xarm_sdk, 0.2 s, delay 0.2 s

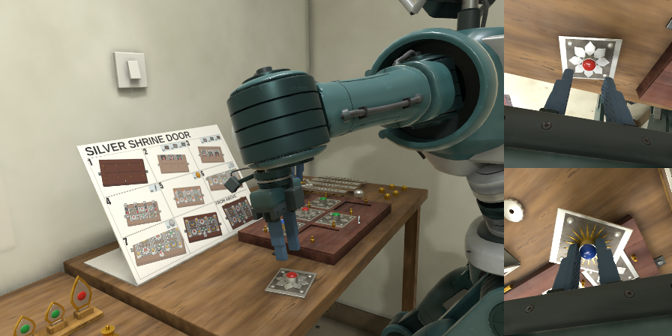R 484 -119 89, 1 0 -100, -35 -94 0, 21. L 256 295 70, -17 -2 -99, 6 -100 1, 37. Base. Camera -88 834 359, 60 -77 -21, -80 -60 -5
right.set_servo_cartesian([484.2, -119.0, 89.4, -179.9, -0.5, -20.3])
right.set_gripper_position(161)
left.set_servo_cartesian([256.1, 295.3, 69.6, 179.7, 9.9, 3.3])
left.set_gripper_position(290)
base.move(0.0, 0.0, 0.0)

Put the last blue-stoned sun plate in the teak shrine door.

right.set_servo_cartesian([432.8, -116.2, 88.5, -180.2, -0.3, -3.9])
right.set_gripper_position(4)
left.set_servo_cartesian([256.2, 295.1, 69.6, 179.8, 9.8, 3.2])
base.move(-0.2, 0.1, 0.0)
